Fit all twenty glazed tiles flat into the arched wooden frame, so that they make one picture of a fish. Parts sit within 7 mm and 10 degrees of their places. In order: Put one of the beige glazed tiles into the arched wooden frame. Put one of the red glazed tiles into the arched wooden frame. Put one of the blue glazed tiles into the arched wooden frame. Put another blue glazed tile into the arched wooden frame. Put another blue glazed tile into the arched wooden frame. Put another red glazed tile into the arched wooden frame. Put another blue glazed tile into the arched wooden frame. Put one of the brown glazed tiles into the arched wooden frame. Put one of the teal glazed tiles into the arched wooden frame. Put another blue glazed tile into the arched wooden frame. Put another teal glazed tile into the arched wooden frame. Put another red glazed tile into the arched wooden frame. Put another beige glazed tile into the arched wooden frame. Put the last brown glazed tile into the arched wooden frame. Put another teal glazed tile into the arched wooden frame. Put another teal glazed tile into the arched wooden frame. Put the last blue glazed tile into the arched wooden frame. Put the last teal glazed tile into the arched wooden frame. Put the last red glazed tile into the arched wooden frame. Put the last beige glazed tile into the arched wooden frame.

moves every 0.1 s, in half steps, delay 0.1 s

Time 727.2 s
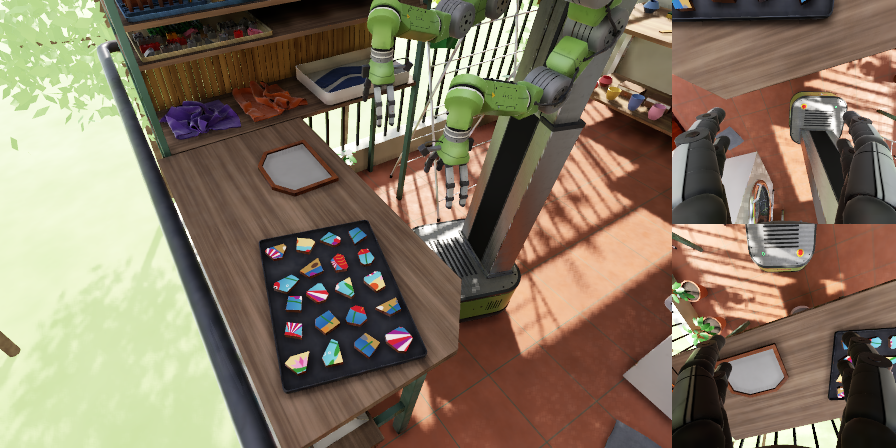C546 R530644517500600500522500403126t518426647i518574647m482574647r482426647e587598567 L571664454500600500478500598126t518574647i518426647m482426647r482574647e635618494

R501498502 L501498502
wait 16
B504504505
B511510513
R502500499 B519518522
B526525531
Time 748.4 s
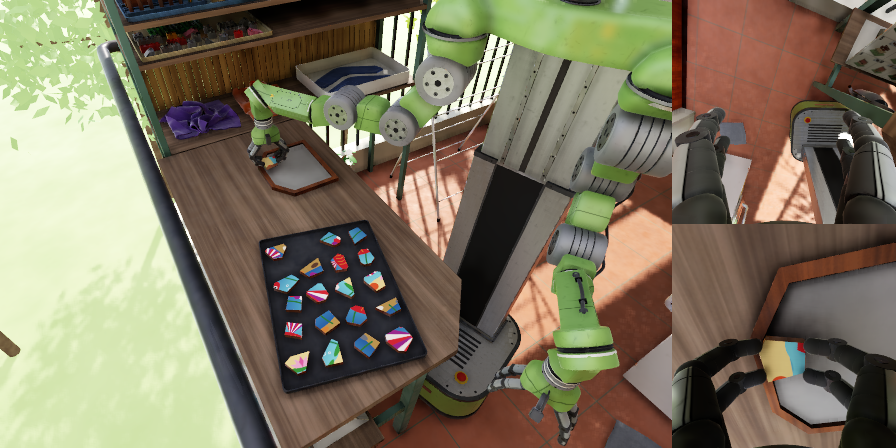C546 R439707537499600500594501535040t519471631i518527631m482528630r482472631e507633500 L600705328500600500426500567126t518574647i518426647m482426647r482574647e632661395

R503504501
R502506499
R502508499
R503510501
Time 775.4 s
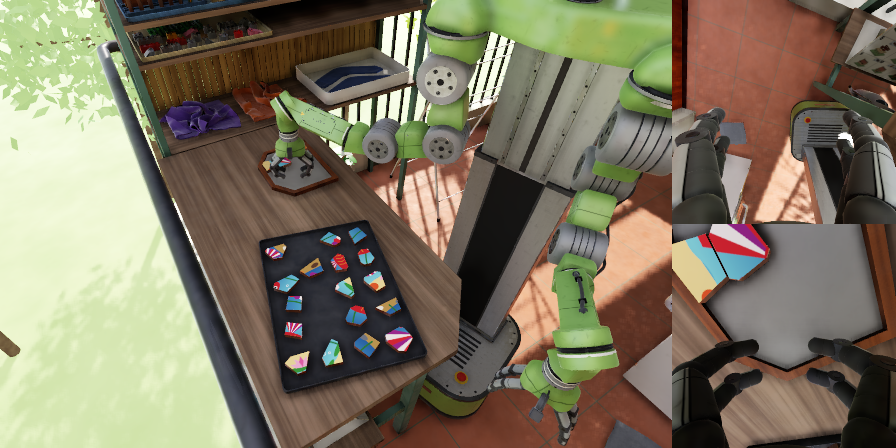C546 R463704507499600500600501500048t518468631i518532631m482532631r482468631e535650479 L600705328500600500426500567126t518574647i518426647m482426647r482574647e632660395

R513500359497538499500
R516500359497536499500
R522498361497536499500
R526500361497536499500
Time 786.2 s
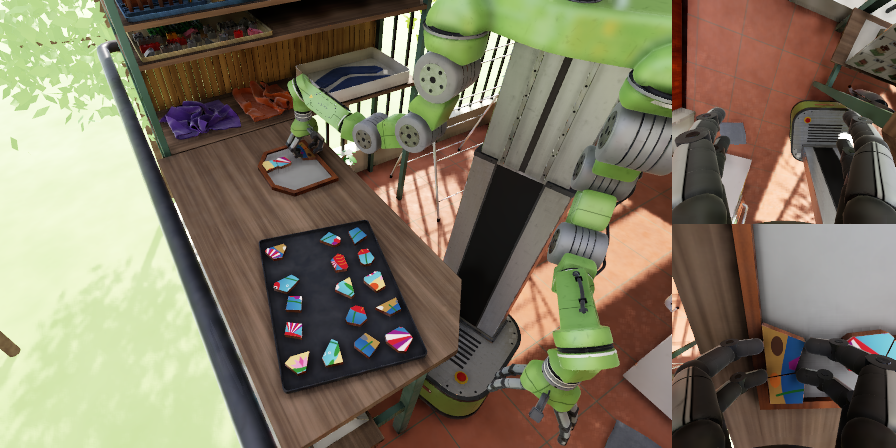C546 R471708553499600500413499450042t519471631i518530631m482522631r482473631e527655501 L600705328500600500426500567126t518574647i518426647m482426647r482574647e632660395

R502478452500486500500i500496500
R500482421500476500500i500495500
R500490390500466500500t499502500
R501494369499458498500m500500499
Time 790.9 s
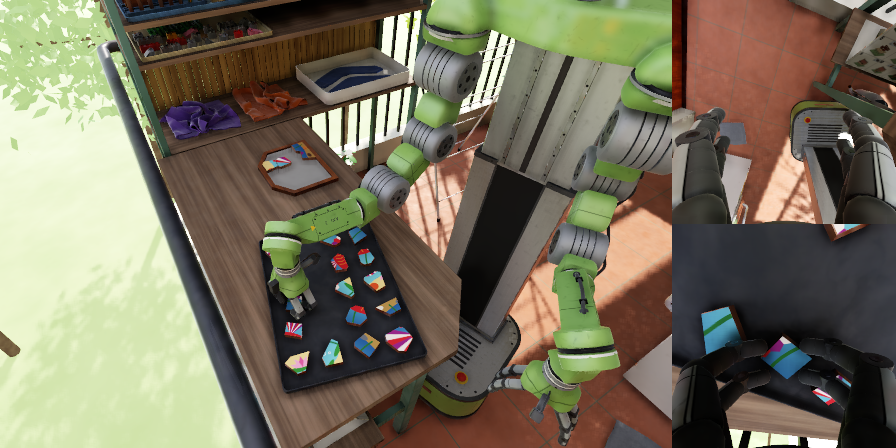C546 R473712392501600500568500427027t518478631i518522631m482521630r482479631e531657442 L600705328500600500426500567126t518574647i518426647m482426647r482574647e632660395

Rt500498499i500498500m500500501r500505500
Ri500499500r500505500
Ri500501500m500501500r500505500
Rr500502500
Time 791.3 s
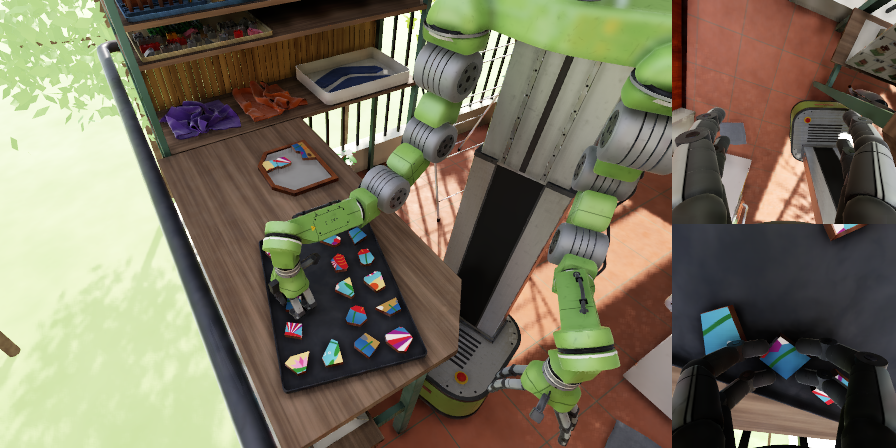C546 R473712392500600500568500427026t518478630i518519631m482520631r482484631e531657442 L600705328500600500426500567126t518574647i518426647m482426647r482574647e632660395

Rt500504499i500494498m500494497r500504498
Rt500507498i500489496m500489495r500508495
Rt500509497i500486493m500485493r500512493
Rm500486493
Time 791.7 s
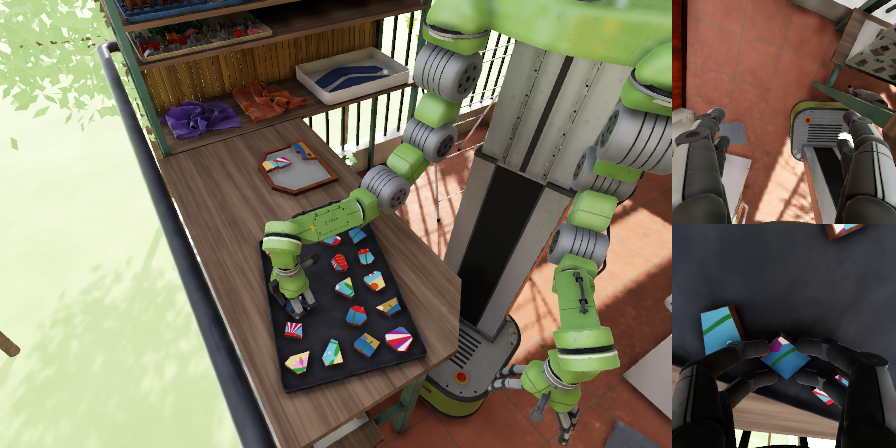C546 R473712392500600500568500426025t518479630i518519631m482520631r482484631e531657442 L600705328500600500426500567126t518574647i518426647m482426647r482574647e632660395

hold
R501500502
R501498502t500508496
R501490502
R502480504
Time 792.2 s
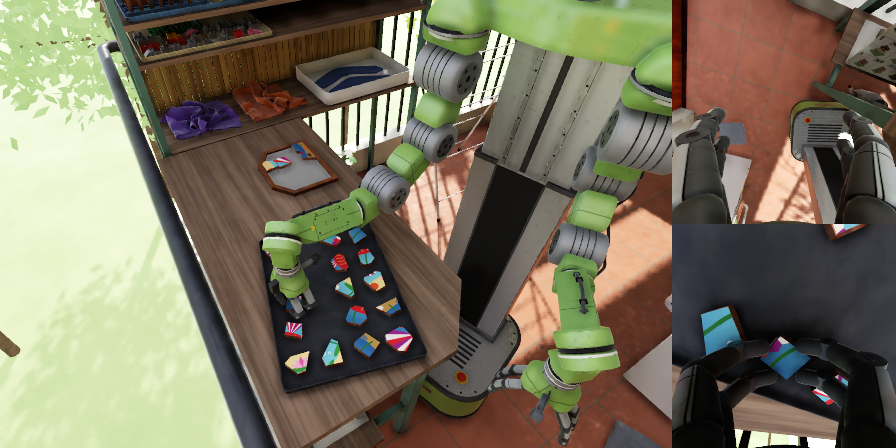C546 R473712392500600500568500427025t518479630i518519631m482520631r482484631e531657442 L600705328500600500426500567126t518574647i518426647m482426647r482574647e632660395

R500470509500504500500
R499468521500508500500
R497472547500520500500
R494478577500532500500
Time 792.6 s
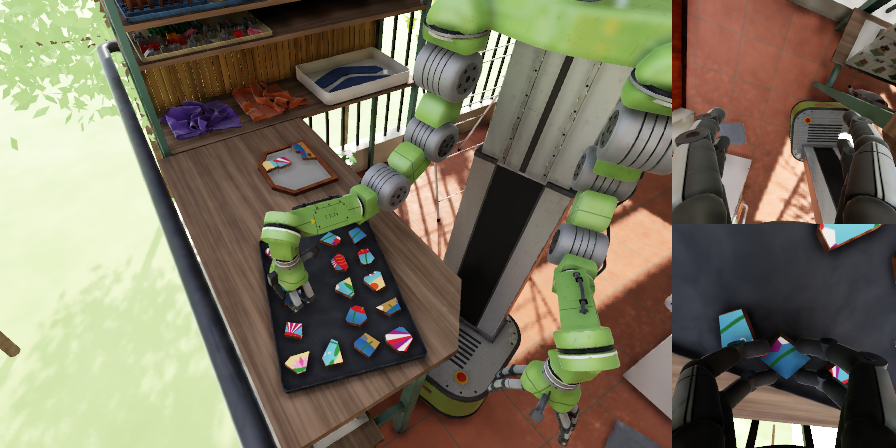C546 R472706396500600500563500422025t518479630i518519631m482520631r482484631e532656444 L600705328500600500426500567126t518574647i518426647m482426647r482574647e632660395

R491486606500546500500
R488492623500554500500
R488498632502558499500
R487498634502558499500
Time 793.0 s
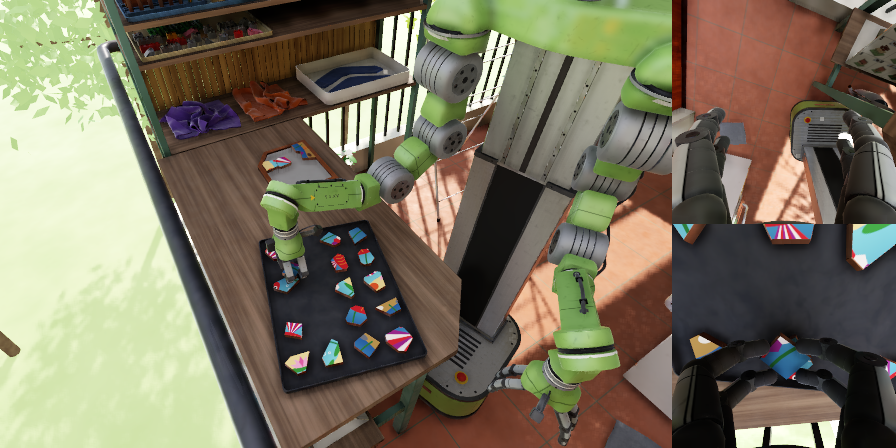C546 R469704420500600499532499405024t518479630i518519631m482520631r482484631e536659455 L600705328500600500426500567126t518574647i518426647m482426647r482574647e632660395

R487500634502558499500
R487500634502558499500
R487500634502560499500
R486500635503560501500
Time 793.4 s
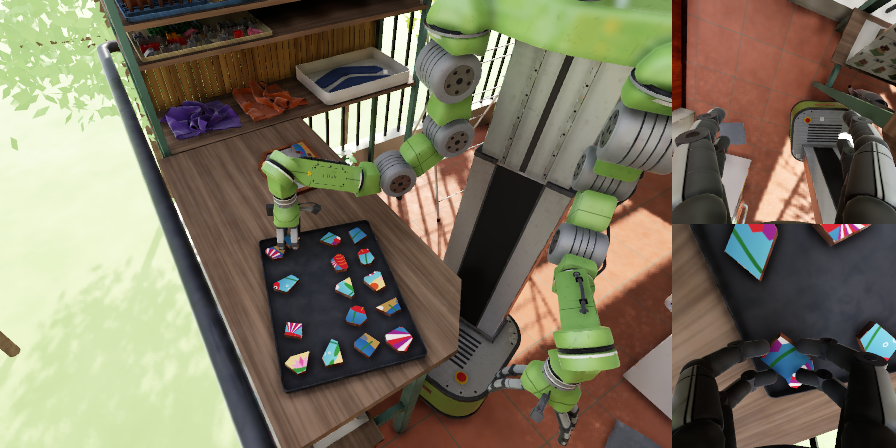C546 R467704443500600499496499400024t518479630i518519631m482520631r482484631e539661461 L600705328500600500426500567126t518574647i518426647m482426647r482574647e632660395

R487500634502560499500
R488500636502558499500
R487498634502558499500
R487500634503558501500
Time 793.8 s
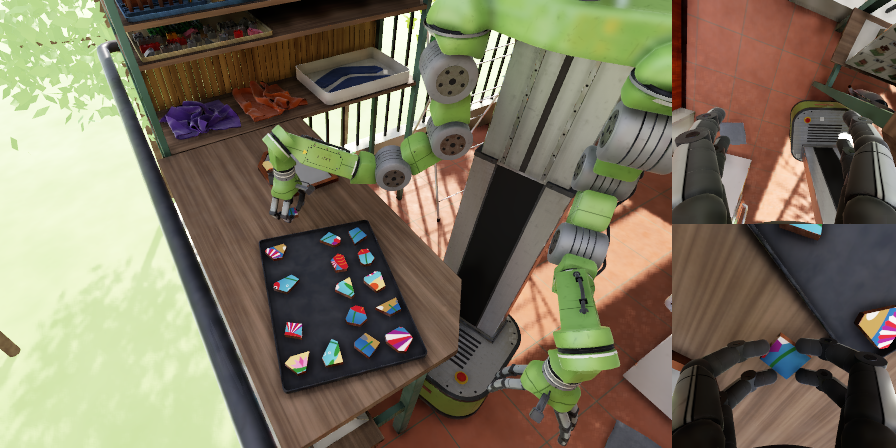C546 R463704474500600499451499413024t518479630i518519631m482520631r482484631e537661470 L600705328500600500426500567126t518574647i518426647m482426647r482574647e632660395

R487500634503558501500
R488498636503558501500
R487498634502560499500
R487498634502560499500
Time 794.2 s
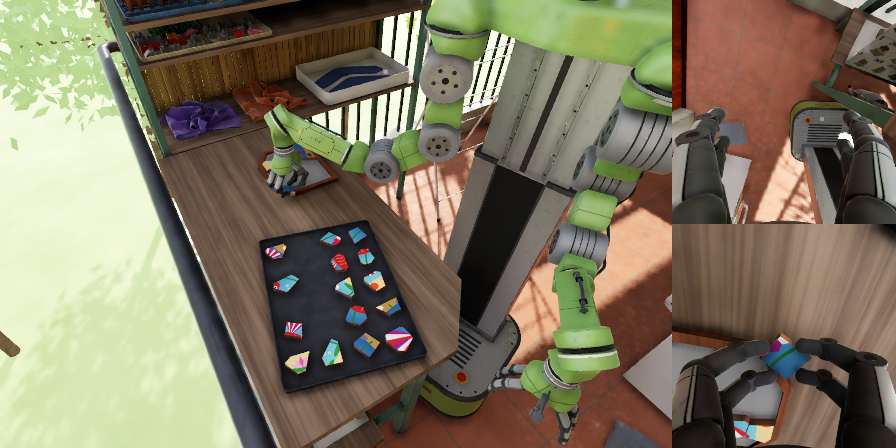C546 R460704501500600499420500440024t518479630i518519631m482520631r482484631e531660479 L600705328500600500426500567126t518574647i518426647m482426647r482574647e632660395

R487498634503558501500
R487496634503558501500
R489496633503558501500
R488496632503558501500
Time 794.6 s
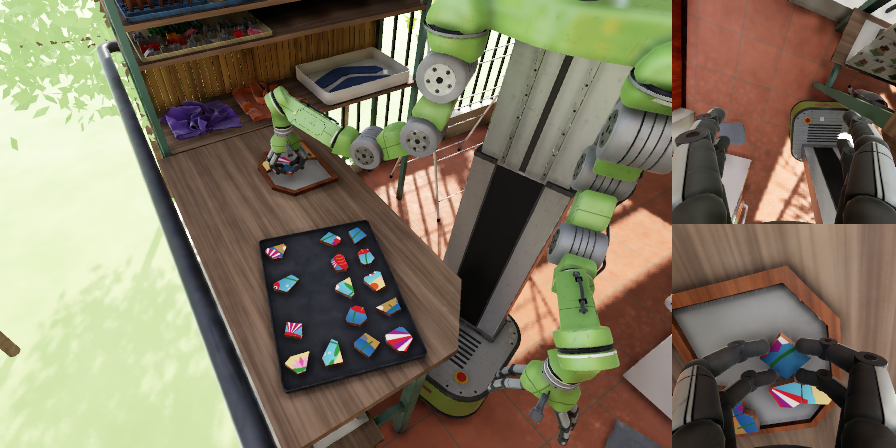C546 R457704528501600499403501477024t518479630i518519631m482520631r482484631e522657491 L600705328500600500426500567126t518574647i518426647m482426647r482574647e632660395

R490500622501554502500
R490500613501548502500
R492504594503542501500t500509495m500487494
R492504578503534501500
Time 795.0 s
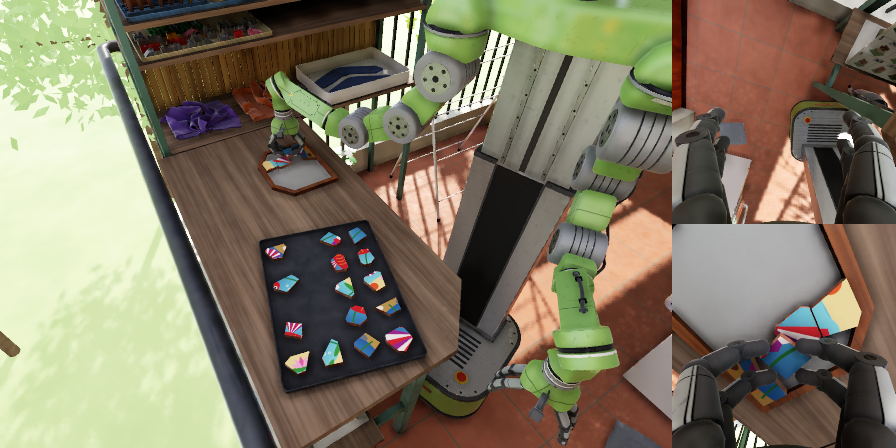C546 R455705552501600499401501512024t518479630i518519631m482520631r482484631e515649505 L600705328500600500426500567126t518574647i518426647m482426647r482574647e632660395

R496508554503524501500
R497506538501516502500
R498506519501508502500
R498502510501504502500
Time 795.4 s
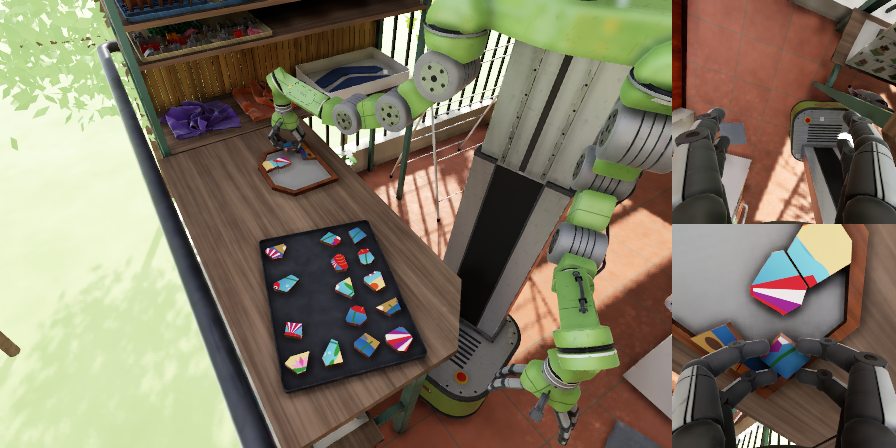C546 R454707560501600499403501525024t518479630i518519631m482520631r482484631e512644511 L600705328500600500426500567126t518574647i518426647m482426647r482574647e632660395

hold
hold
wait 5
R504498498
hold
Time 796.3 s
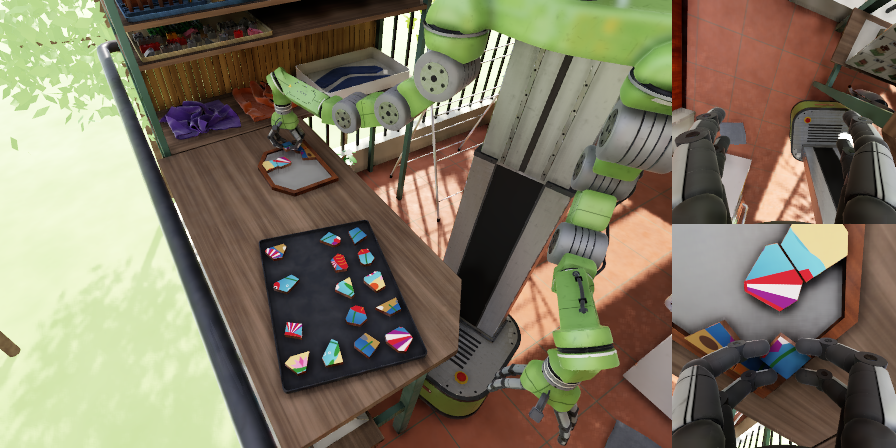C546 R453707560500600500403500526024t518479630i518519631m482520631r482484631e512644511 L600705328500600500426500567126t518574647i518426647m482426647r482574647e632660395

R504496498
hold
hold
hold
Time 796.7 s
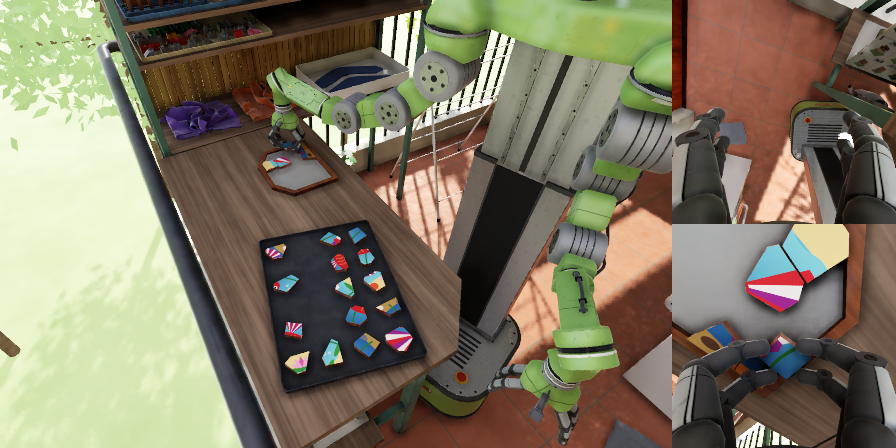C546 R454707560500600500403500526024t518479630i518519631m482520631r482484631e512644511 L600705328500600500426500567126t518574647i518426647m482426647r482574647e632660395

R504500498501504502500
R505502497501506502500
R505504497
R502506499
R502508499
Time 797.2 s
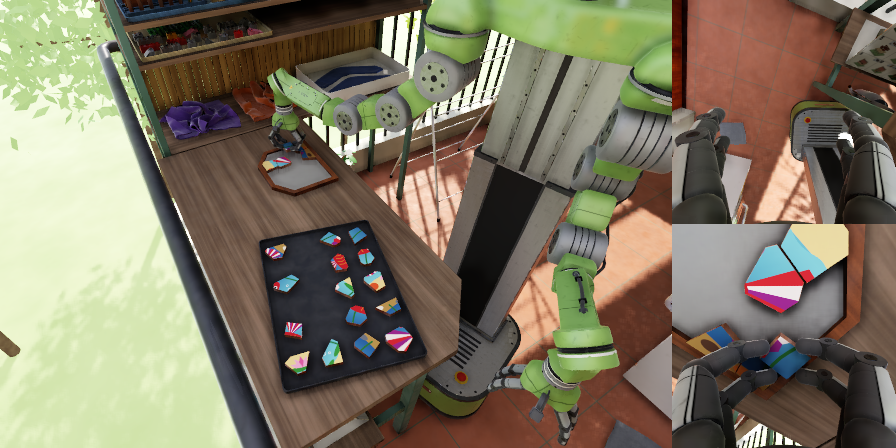C546 R454708560500600500404500528024t518479630i518519631m482520631r482484631e513645510 L600705328500600500426500567126t518574647i518426647m482426647r482574647e632660395

R502508499
R504508500
R504506500
R503502501
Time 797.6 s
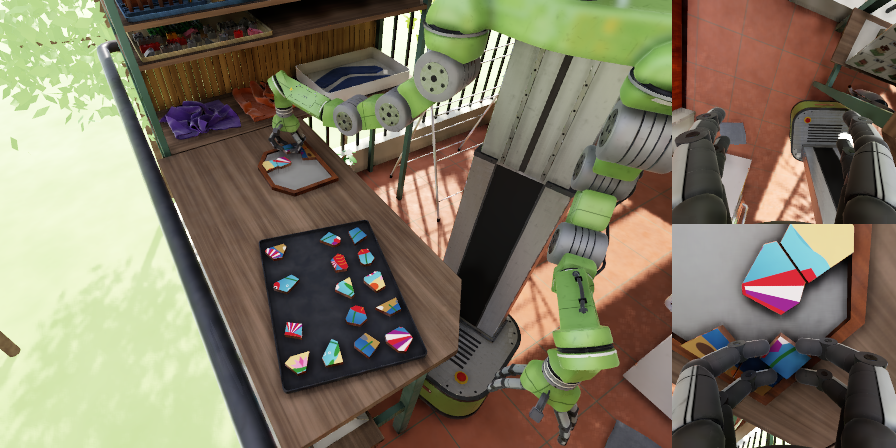C546 R454710560500600500404500528024t518479630i518519631m482520631r482484631e513645510 L600705328500600500426500567126t518574647i518426647m482426647r482574647e632660395

hold
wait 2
Rt500505497i500493497m500493497r500506497
Rt500501500i500499500m500499500r500501500
R503490501t500499500i500501500m500501500r500499500
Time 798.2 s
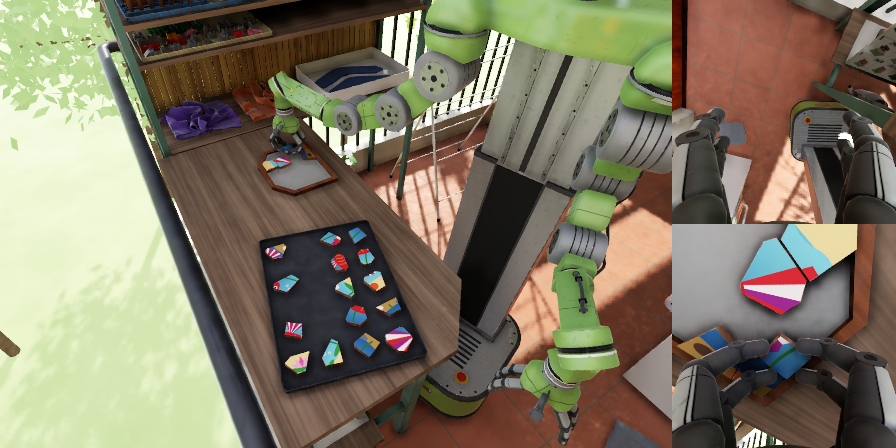C546 R454710560500600500404500528025t518479630i518519631m482520631r482484631e513645510 L600705328500600500426500567126t518574647i518426647m482426647r482574647e632660395

R504484498t500498500i500502500m500502500r500498500
R503476492t500497500i500503500m500503500r500497500
R503472480499496498500t500498500m500502500r500494500
R502472452501486497500t500494501i500507500m500507500r500489500
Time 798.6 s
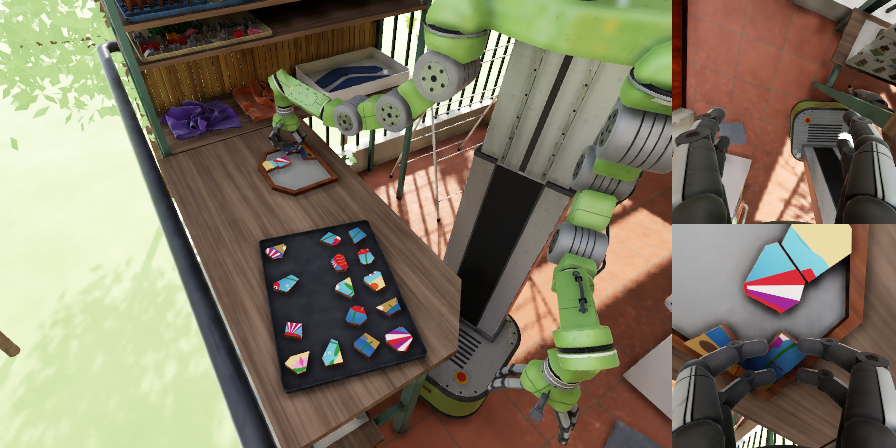C546 R454707559500600500404500528029t518476630i518522631m482522631r482482631e514646509 L600705328500600500426500567126t518574647i518426647m482426647r482574647e632660395

R504478419500478500500t500490503i500511501m500511502r500485501
R504488388500470500500t500489505i500512504m500512504r500486504
R504492370500466500500t500494503
R503498360499462498500
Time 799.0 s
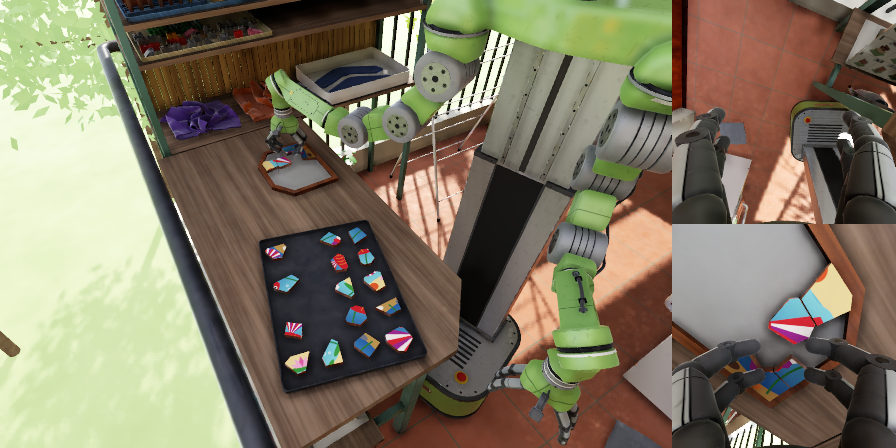C546 R455703542500600501401500512051t518466634i518533634m482533634r482467634e519654497 L600705328500600500426500567126t518574647i518426647m482426647r482574647e632660395

R504500359499462498500
R506500358497462499500
R509500359497462499500
R512500360497462499500
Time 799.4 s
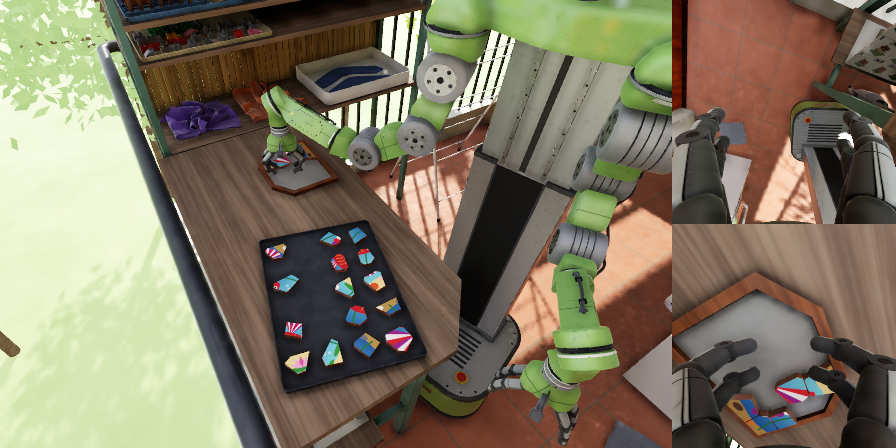C546 R455703513500600501401500485054t518465635i518535635m482535635r482464635e526660482 L600705328500600500426500567126t518574647i518426647m482426647r482574647e632660395

R516500359499462498500
R521500359499462498500
R525500359497462499500
R530500361497462499500
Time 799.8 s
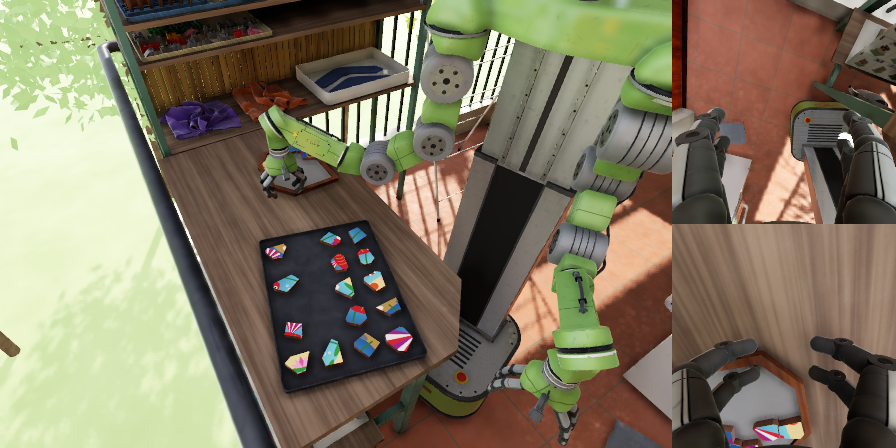C546 R459703485500600501408501460054t518465635i518535635m482535635r482464635e533663472 L600705328500600500426500567126t518574647i518426647m482426647r482574647e632660395

R533500362497460499500
R539500364497462499500
R545500367497462499500
R552500368497462499500
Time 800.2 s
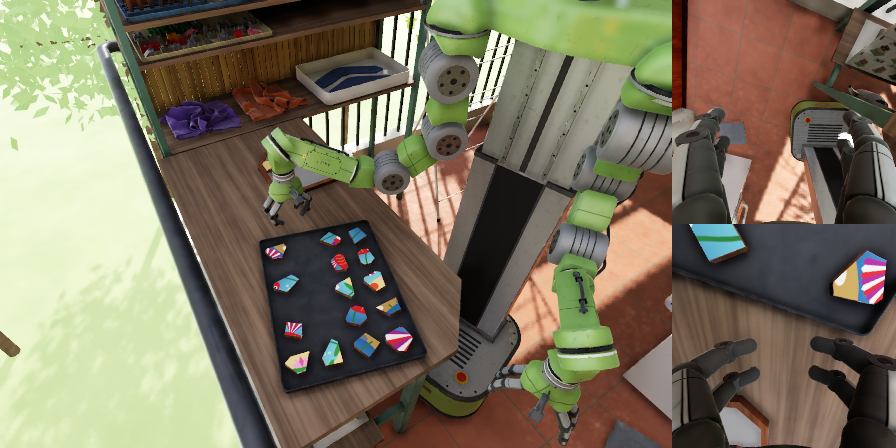C546 R465703460500600501420500440054t518465635i518535635m482535635r482464635e538664466 L600705328500600500426500567126t518574647i518426647m482426647r482574647e632660395

R557500370499462498500
R564500373499462498500
R567500376497462499500
R573500380497462499500
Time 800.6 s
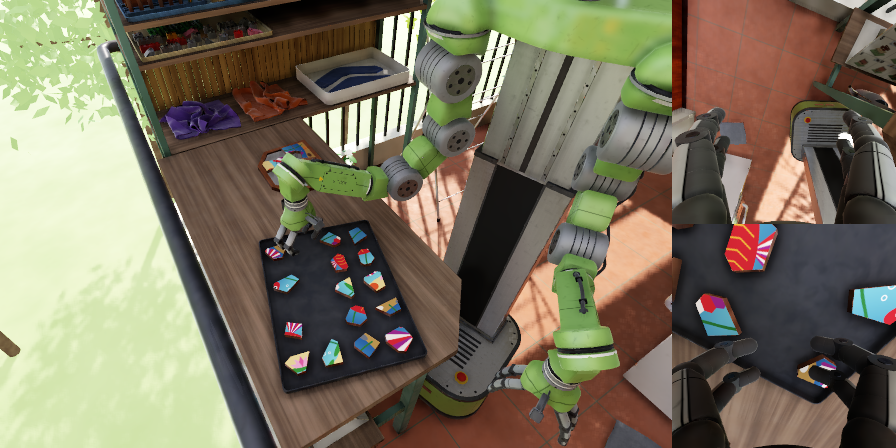C546 R478703431500600501442501419054t518465635i518535635m482535635r482464635e545665460 L600705328500600500426500567126t518574647i518426647m482426647r482574647e632660395

R580500383497462499500
R586500387497462499500
R591500391497462499500
R594500394499460498500
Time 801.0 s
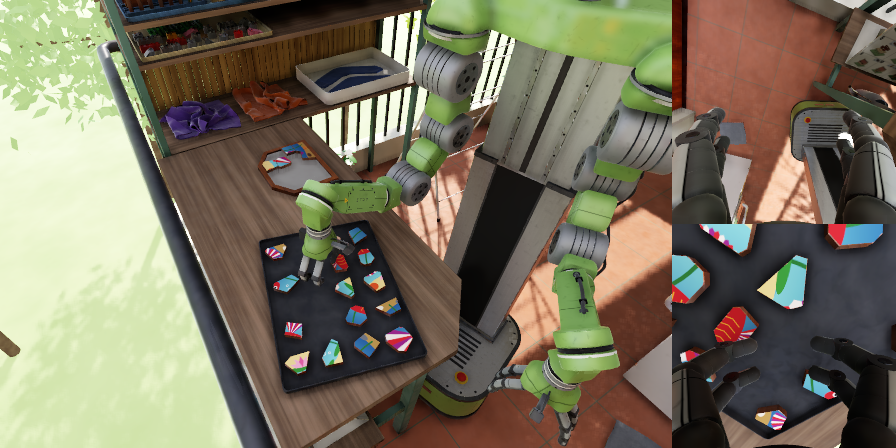C546 R494703408500600501465501406054t518465635i518535635m482535635r482464635e549666455 L600705328500600500426500567126t518574647i518426647m482426647r482574647e632660395

R596498397499460498500
R600498402497462499500
R603500407497464499500
R598500414499466498500
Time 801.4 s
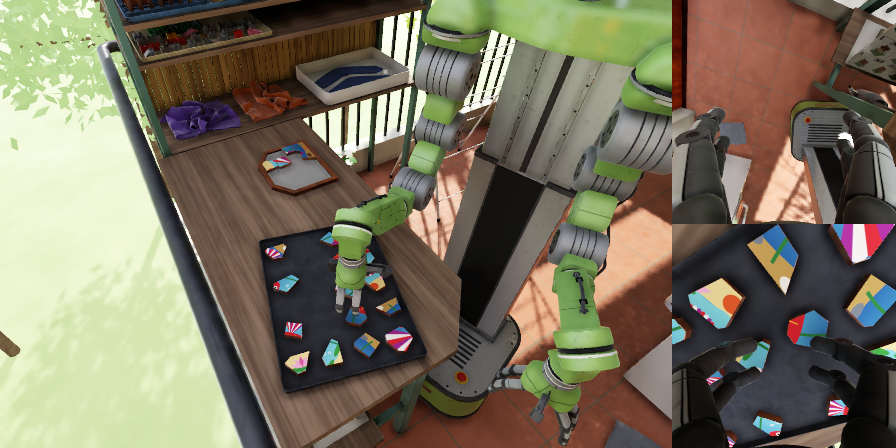C546 R514703387500600501491501400054t518465635i518535635m482535635r482464635e552666449 L600705328500600500426500567126t518574647i518426647m482426647r482574647e632660395

R591502423499468498500
R577506434499472498500
R563508448497478499500
R545508461497484499500
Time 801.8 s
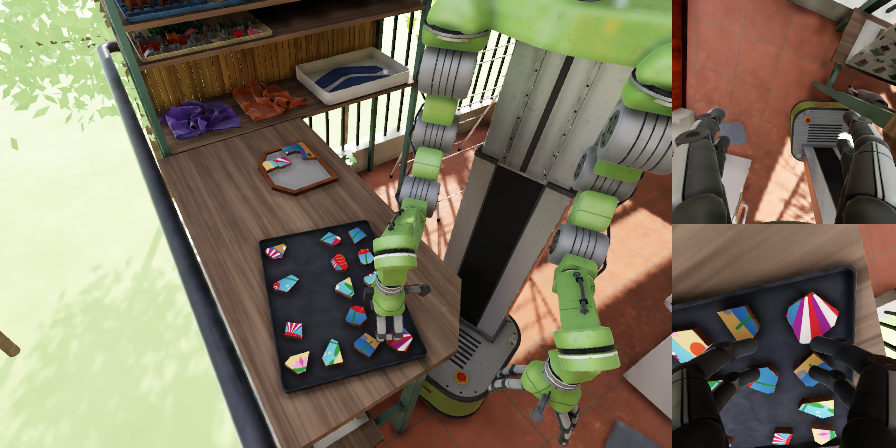C546 R530704374500600501510501401054t518465635i518535635m482535635r482464635e554665443 L600705328500600500426500567126t518574647i518426647m482426647r482574647e632660395

R532508475497488499500
R518506486
R507504496
R502500499499498498500
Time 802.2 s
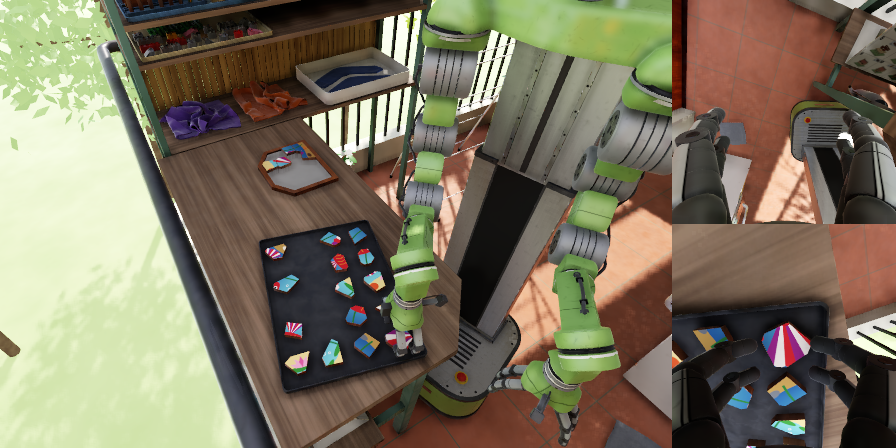C546 R537706367500600500519500402054t518465635i518535635m482535635r482464635e555666439 L600705328500600500426500567126t518574647i518426647m482426647r482574647e632660395

R501500502
hold
hold
hold
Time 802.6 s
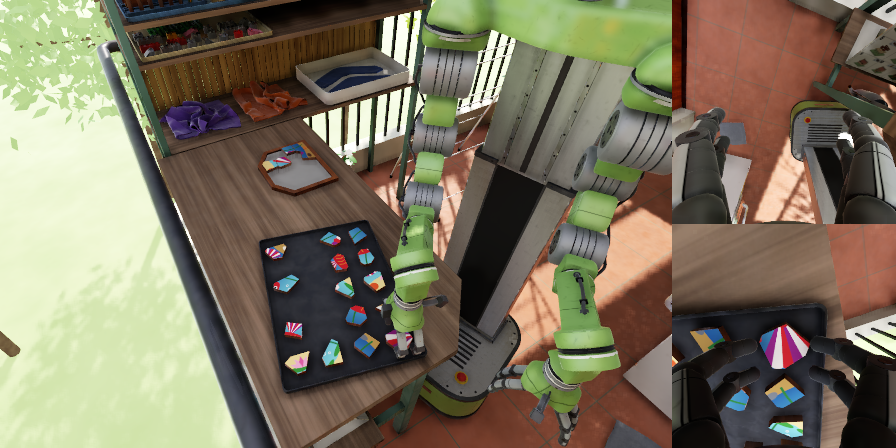C546 R537706367500600500520500402054t518465635i518535635m482535635r482464635e555666439 L600705328500600500426500567126t518574647i518426647m482426647r482574647e632660395

hold
hold
R500500504
R498500505
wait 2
R501498502
R501500502500502500500
R500506504500504500500
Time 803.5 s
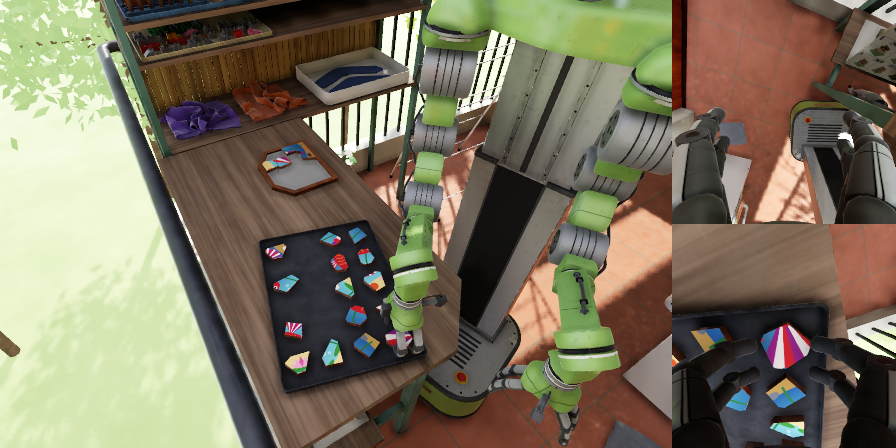C546 R537706368500600500520500402054t518465635i518535635m482535635r482464635e555666439 L600705328500600500426500567126t518574647i518426647m482426647r482574647e632660395

R498512505500506500500
R498518505498506501500
R500522504498504501500
R500520504
